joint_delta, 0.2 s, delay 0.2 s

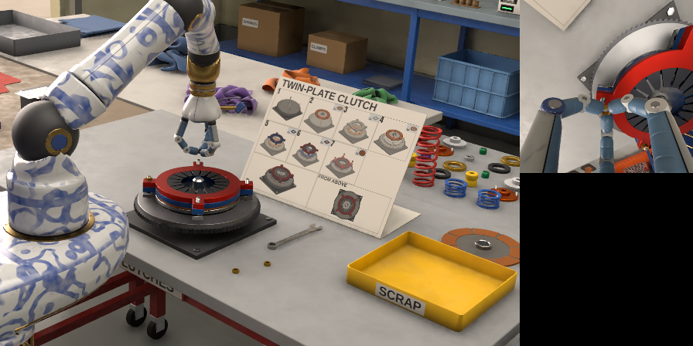R joints 11 51 40 85 -36 58 -165, 577 136 128, -1 0 -100, -92 -39 0, 8, tips 0 -13 131, 10 5 132, -10 7 131. Torso joints 594. Base. Camera -721 -1141 822, 71 60 -37, 66 -75 6

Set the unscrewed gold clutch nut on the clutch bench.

R536433412563595449825492t501505497i491497494m508494494 B500500500
